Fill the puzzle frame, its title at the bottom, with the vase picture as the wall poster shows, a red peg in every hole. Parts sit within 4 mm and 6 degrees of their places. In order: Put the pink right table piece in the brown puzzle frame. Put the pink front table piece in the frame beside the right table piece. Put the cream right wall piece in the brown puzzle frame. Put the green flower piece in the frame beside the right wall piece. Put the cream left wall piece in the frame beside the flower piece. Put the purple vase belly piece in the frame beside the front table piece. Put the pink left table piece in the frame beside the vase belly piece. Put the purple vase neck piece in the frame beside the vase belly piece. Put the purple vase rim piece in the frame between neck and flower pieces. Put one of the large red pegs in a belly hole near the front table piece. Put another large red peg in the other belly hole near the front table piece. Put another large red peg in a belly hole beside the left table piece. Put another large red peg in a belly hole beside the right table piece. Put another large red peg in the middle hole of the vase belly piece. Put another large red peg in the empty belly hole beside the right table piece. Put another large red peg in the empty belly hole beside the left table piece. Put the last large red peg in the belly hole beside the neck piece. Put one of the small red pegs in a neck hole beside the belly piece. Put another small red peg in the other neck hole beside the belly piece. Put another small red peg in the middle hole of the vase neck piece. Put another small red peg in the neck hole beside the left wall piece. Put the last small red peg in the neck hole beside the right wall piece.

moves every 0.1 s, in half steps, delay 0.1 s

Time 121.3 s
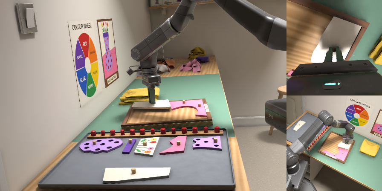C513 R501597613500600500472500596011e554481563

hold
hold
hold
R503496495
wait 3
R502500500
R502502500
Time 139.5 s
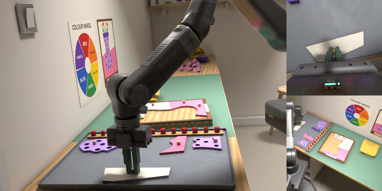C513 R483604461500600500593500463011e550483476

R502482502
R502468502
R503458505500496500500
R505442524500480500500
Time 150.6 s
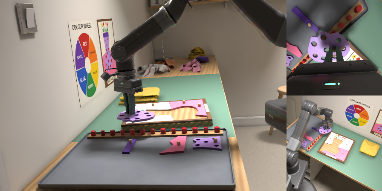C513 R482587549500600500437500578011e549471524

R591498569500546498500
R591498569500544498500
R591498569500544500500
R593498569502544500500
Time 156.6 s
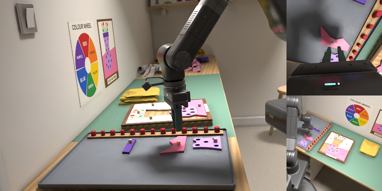C513 R518593504501600500481500598021e566456500

R502518500
hold
hold
hold
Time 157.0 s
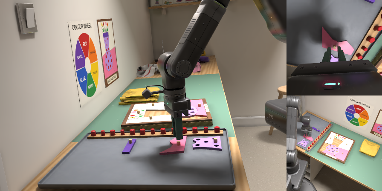C513 R518598503500600500481500598021e563459498

hold
hold
hold
R500500502
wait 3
R502514500
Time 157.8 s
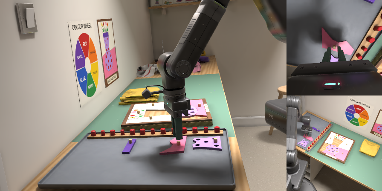C513 R518598503500600500481500598021e563459498

R502530500
R502530500
R500518500
R502508502
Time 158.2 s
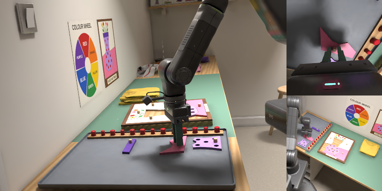C513 R518603503501600500481500598021e560462497

hold
hold
R500498500500500500486
hold
hold
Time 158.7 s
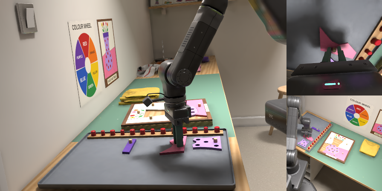C513 R518604503501600500481500598021e559463497

hold
hold
hold
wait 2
R502492500
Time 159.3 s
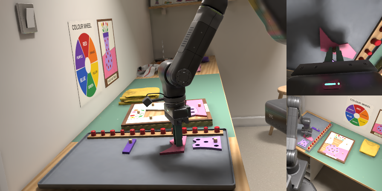C513 R518604503501600500481500598011e559463497

R502484500
R502468502
R503454505500502500500
R507440525500518500500
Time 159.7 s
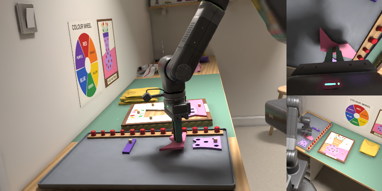C513 R518599503501600500481500598011e561460498

R512434551500538500500
R520448580500558500500
R526472601500572500500
R528490609500580500500
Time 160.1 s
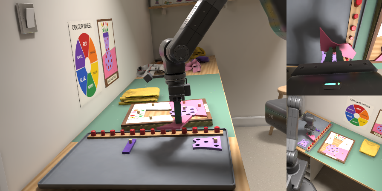C513 R521588516500600499514501599011e570452506

R528496611502580500500
R528498611502580500500
R526500609502580500500
R528504609502582500500
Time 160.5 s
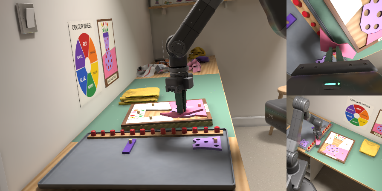C513 R526587540500600499568501574011e572450519

R527508605502578500500
R520522580500558500500
R512538549500536500500
R506540521502516500500
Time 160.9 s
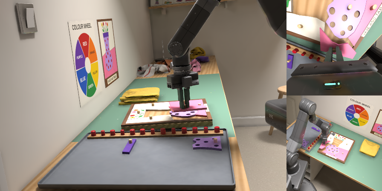C513 R531591559500600499595500532011e571452532

R503532505
R502518498
R502506498500500502500
hold
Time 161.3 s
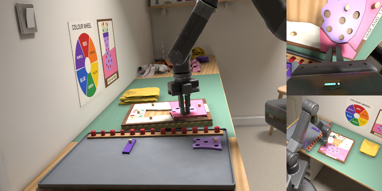C513 R531597561500600500596500528011e566456534

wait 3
R502498498
hold
R502498498
hold
hold
R502500500
R502502500
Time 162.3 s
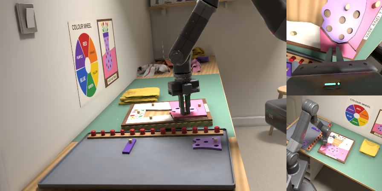C513 R531597561500600500596500528011e566456534

hold
R502500500
hold
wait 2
R502508498
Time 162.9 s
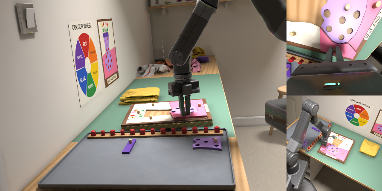C513 R531598561500600500596500528011e565457535

R502516498
R502512498
hold
R504500499
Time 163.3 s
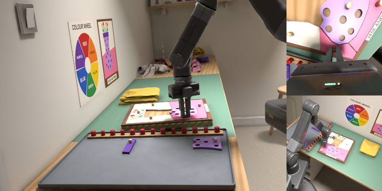C513 R531600561500600500596500528011e564458535

hold
hold
R502498498
R502498498500500500510
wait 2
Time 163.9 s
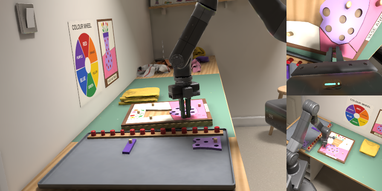C513 R531600561500600500596500528011e564458535

hold
R502496500
R502492500
R502484500
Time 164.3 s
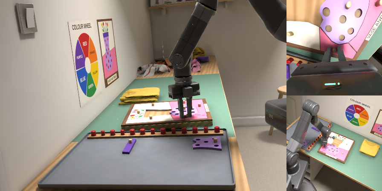C513 R531600561500600500596500528021e564458535

R502470500
R503458493
R510452467
R516454438
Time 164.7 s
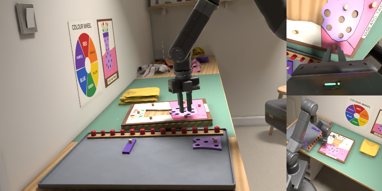C513 R531593560500600500596500528021e568455534

R526470413
R529488398
R529498392
R529500390
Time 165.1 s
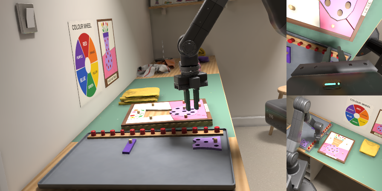C513 R537588540500600500596500528021e575448522

R529498390
R529500392
R529506392
R528512396
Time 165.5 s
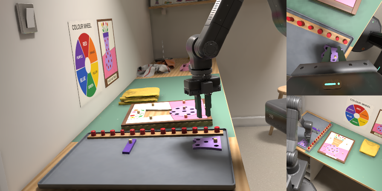C513 R543588517500600501596500528021e580446509

R523526420
R514538448
R507540474
R502532489
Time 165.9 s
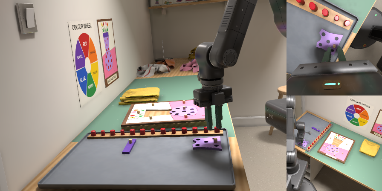C513 R547594502500600501596500528021e579448497

R502518498
hold
hold
hold
hold
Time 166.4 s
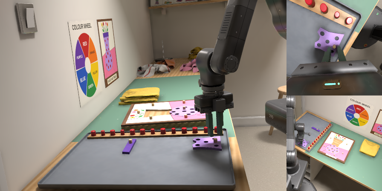C513 R547598501500600500596500528021e575451494

hold
R500500502
hold
R500498502
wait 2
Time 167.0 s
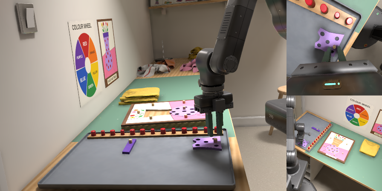C513 R547598502500600500596500528021e574451495

R502516500
R502530500
R500530500
R500520500
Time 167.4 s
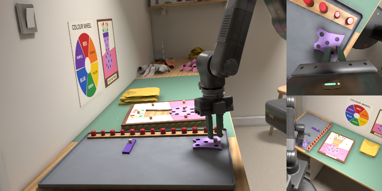C513 R547601502500600500596500528021e571453493

hold
R502502502
hold
R502498502500502500486
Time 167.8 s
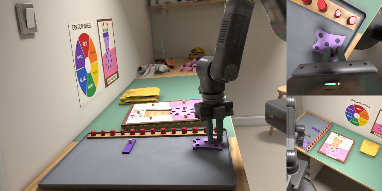C513 R547604502500600500596500528021e569456492

hold
R502498500500500500500
hold
hold
hold
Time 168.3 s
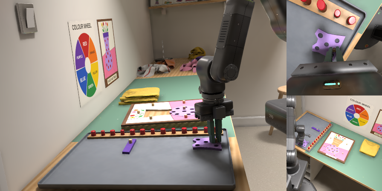C513 R547604502500600500596500528011e569456492

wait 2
R500494502
R500484502
R502470500
R501458504500496500500
R492444520500480500500
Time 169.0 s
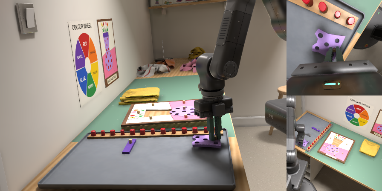C513 R547601502500600500596500528011e572453494

R481436538500460500500
R473448556500442500500
R467470568500428500500
R464486573502422500500
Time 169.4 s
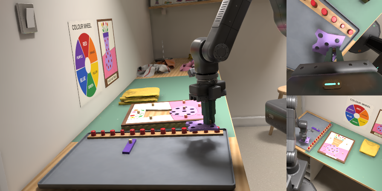C513 R543589509500600499585501553011e581446502

R462496575502422500500
R464500575502422502500
R464500575500420502500
R464498575500420500500
